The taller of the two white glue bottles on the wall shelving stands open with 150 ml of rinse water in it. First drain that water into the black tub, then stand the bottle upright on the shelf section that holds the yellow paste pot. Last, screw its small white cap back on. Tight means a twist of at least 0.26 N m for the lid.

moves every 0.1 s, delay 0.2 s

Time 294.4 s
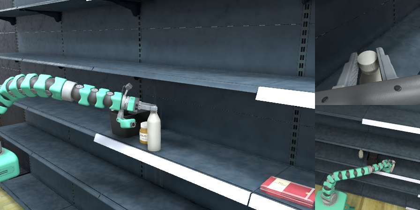C512 R497574604598520498498501400032e374550611

R499507500501520502500
R500508500501521502500
R500508501501520501500
R499509501502519501500
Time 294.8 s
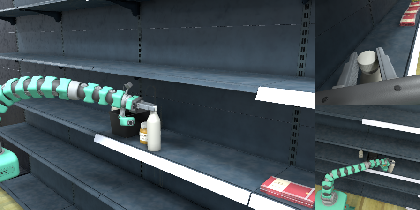C512 R497575603594521471470501405032e377553629

R501510502502519501500
R501510501503518501500
R501511502503511501500
R501511501
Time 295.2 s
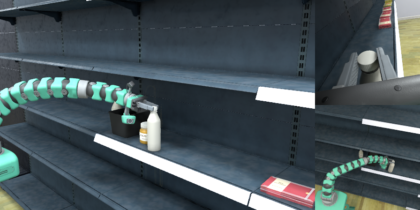C512 R497575602582520446445500416032e385556642

hold
hold
R502511502503500502500
hold
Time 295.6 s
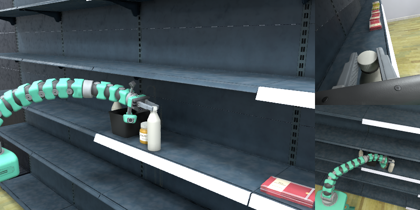C512 R497575602578520441440500420032e386556644

hold
R502499501502500501522
R502498501502499501500
R501497499502494501500
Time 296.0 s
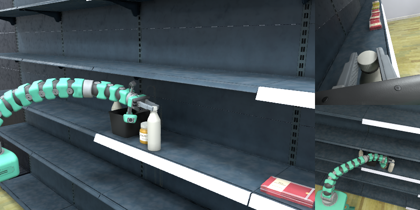C512 R497575602578520441439500420032e386555644

R500496497501488500500
R502496496501478500500
R503500499501471501500
R502503499501471501500
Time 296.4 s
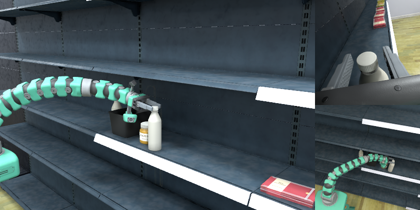C512 R498574602584521451449501414054e382552635

R503502501501474500500
R503499504501477500500
R502500502500478500500
R501500503500478500500
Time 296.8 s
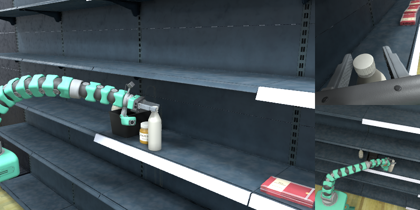C512 R499574603597521486485502401054e377548613

R501502504501477500500e506498463
R501503503501476501500e511505468
R501502504500473501500
R500501506500470500500
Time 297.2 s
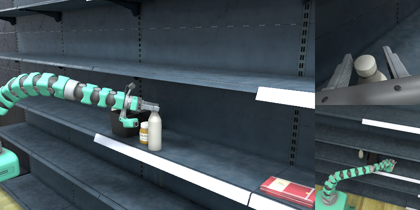C512 R500574605597520516515503401054e379547599

R498503505501473500500e523525471
R498502506501478500500e522526476
R498500504501484500500e518525483
R498501504500489500500
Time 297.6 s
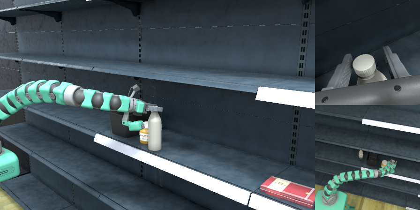C512 R500574606584521549550503413054e388555588

R498499503501493499500
hold
hold
hold
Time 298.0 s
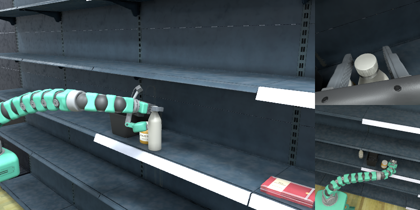C512 R499575607577520560561503421054e392561585

hold
hold
R499496501499500499500
R498494502497500498500
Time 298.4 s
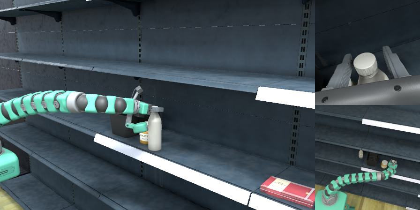C512 R500575607577520561561503421054e392561585

hold
hold
hold
hold
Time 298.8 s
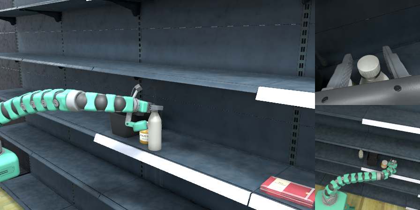C512 R499573608577520560561500421054e391560586

hold
hold
R499499500500500500460
R500499500500500500460
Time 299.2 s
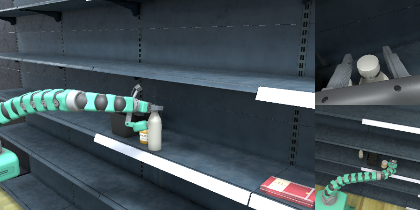C512 R499573608577520560561500421054e391560586

R500499500500500500460
R500499500500500500464
hold
R500502500
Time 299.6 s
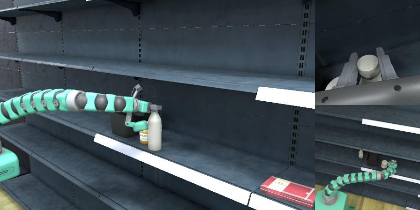C512 R499573608577520560561500421032e391560586

R499505500
R500507500
R501509500
R501510500
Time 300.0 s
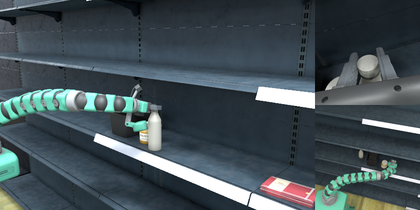C512 R499573608578519560561500421032e391560586

hold
R502510501
R502510501499500502500
R502510500499503502500
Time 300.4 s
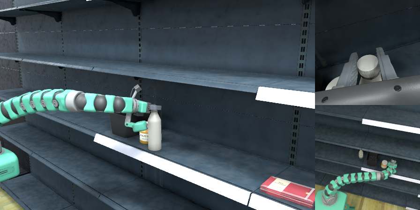C512 R499573608578519560561500421032e391560586

R503510498500507502500
R503509497499513501500
R504509495499519501500
R503510495499521501500
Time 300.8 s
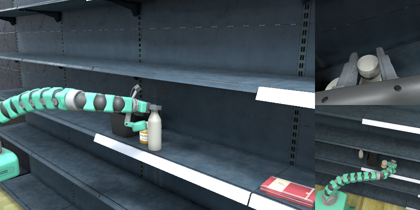C512 R499573607581519555556500417032e388555589

R503510496499521502500
R502510496500521502500
R502509495500521501500
R501509495499521502500
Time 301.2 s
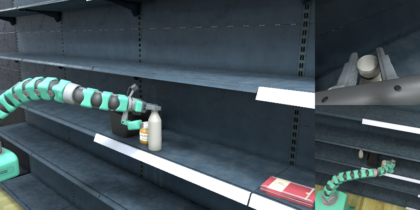C512 R500574606593520530530500405033e381547597

R501509495500521502500
R501509495500521501500
R501508495500522501500
R500508495500523501500
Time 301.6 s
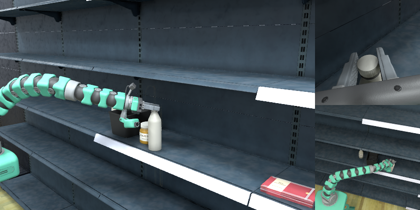C512 R500574605598520503503501400032e378548609

R500508496500522501500
R499507496501521501500
R499508497501521501500
R499508498501521501500
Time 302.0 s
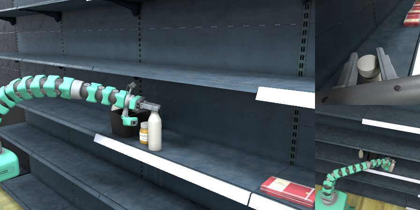C512 R500575603594521474473501404032e381551626

R499508498501521501500
R500509498501522501500
R499510500502519500500
R500511501502511500500
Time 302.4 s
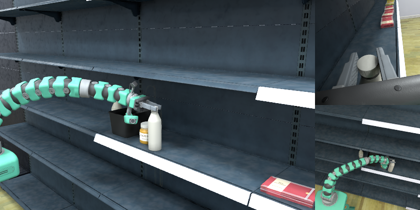C512 R500575601582521447446500416032e388554641

R501511502
R502511502502501501500
hold
hold
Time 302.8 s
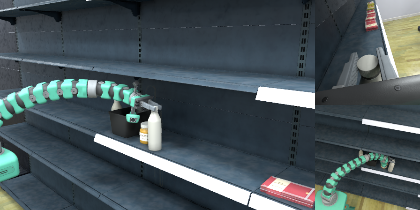C512 R499574601574520436435499424032e391557645

hold
hold
hold
R502499500502500500522
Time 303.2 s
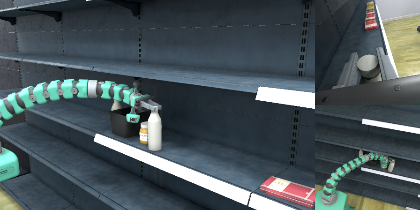C512 R499574601574520436434499424032e392557645

R502498500503500500500
R501497500503496500500
R500495499502490500500
R502494499501481499500
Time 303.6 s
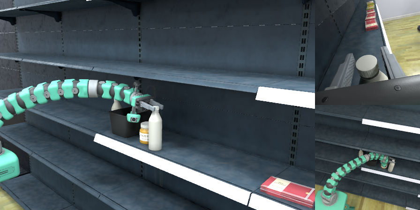C512 R500574601574521436435500424054e391555644

R502496501500474499500
R501501503500469500500
R502502503500469501500
R502501506500469501500
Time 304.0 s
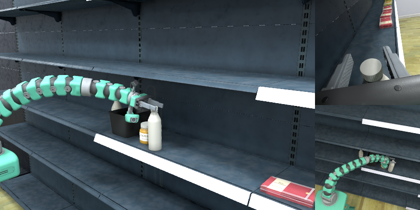C512 R501574602590521461460501408054e382550627

R501500506500469500500
R500497505501469499500e500496448
R500500505501467500500e506503452
R498503505500468501500e515513460
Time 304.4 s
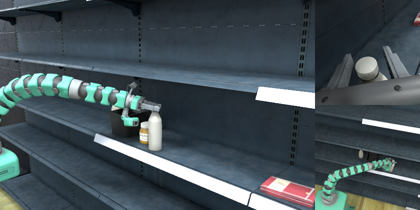C512 R502573605598520502502502400054e379547606

R497502505500469500500e519523466
R497501506500473500500e522525471
R497501504500478500500e521526476
R497500504501484499500e517525482
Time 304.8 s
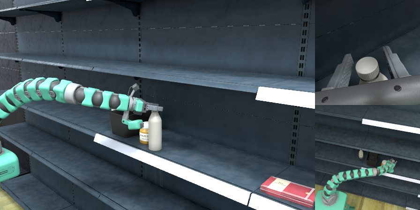C512 R501574607588520542543502410054e387553592

R498500503501489499500e512520487
R498499502500493500500
R499499500500497500500
hold
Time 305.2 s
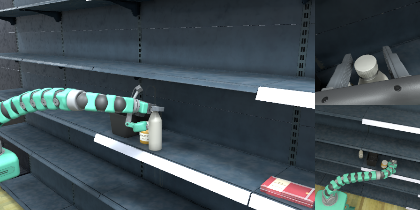C512 R500574608578520559560502420054e392560586

hold
hold
R499498500
hold
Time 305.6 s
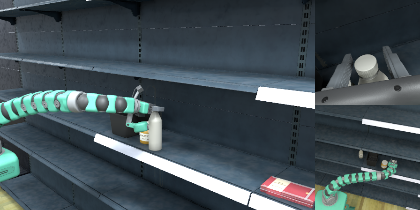C512 R500574608577520560561502421054e392561586

hold
R500499500500500500460
R500499500500500500460
R500499499500500500460
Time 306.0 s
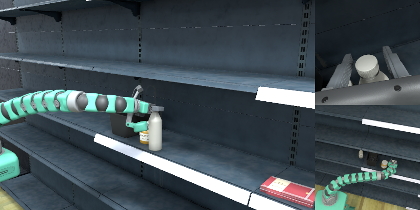C512 R500574608577520560561502421054e392561586

R500499499500500500460
R499499500500500500490
R499501500500500500490
R500503500500500500490
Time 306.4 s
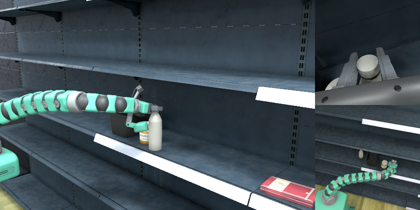C512 R500574608577520560561502421032e392561586

R500506499
R500508499
R501509499
R501510499
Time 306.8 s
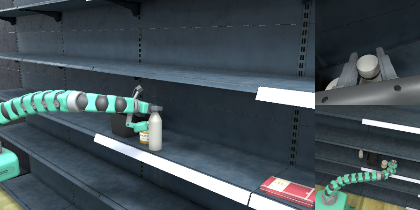C512 R500574608578519560561502421032e392561586

R501511499
hold
R502511500
R502511499499501501500
